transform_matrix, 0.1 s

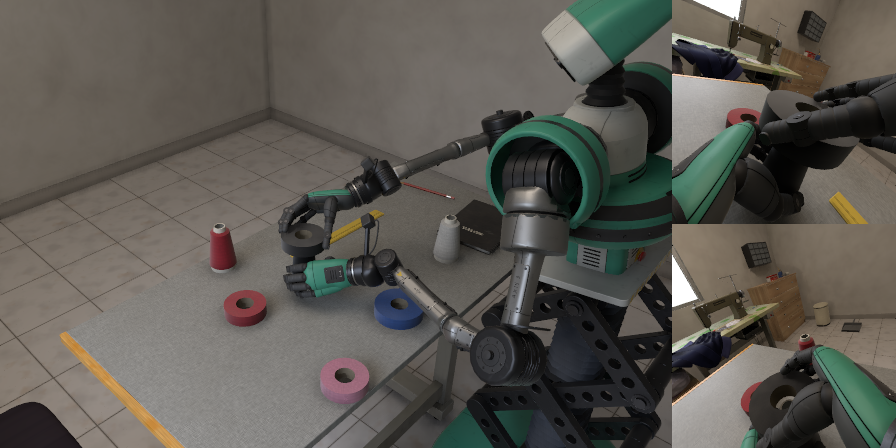R 491 343 891, -17 81 -56, 95 28 12, 89, tips 15 -10 124, 21 87 126, 4 100 125, -12 97 122, -28 89 109. L 497 341 794, 83 -20 -52, -30 -95 -12, 48, tips 16 -14 124, 21 -75 126, 4 -79 126, -12 -79 122, -28 -74 109. Camera -307 1108 1615, 57 -62 -53, -73 -68 1
right matrix: -0.260 0.951 -0.167 0.491 0.516 0.284 0.808 0.343 0.816 0.124 -0.565 0.891; gripper: 0.089; thumb: 0.015 -0.010 0.124; index: 0.021 0.087 0.126; middle: 0.004 0.100 0.125; ring: -0.012 0.097 0.122; little: -0.028 0.089 0.109
left matrix: 0.468 -0.303 0.830 0.497 -0.255 -0.946 -0.202 0.341 0.846 -0.117 -0.520 0.794; gripper: 0.048; thumb: 0.016 -0.014 0.124; index: 0.021 -0.075 0.126; middle: 0.004 -0.079 0.126; ring: -0.012 -0.079 0.122; little: -0.028 -0.074 0.109

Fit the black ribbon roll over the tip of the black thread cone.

right matrix: -0.260 0.951 -0.167 0.492 0.516 0.283 0.808 0.343 0.816 0.124 -0.565 0.883; gripper: 0.072; thumb: 0.014 0.009 0.128; index: 0.021 0.081 0.126; middle: 0.005 0.088 0.125; ring: -0.012 0.095 0.122
left matrix: 0.468 -0.303 0.830 0.497 -0.256 -0.946 -0.202 0.341 0.846 -0.118 -0.520 0.794; gripper: 0.033; thumb: 0.016 -0.029 0.122; index: 0.021 -0.068 0.124; middle: 0.004 -0.073 0.124; ring: -0.013 -0.077 0.121
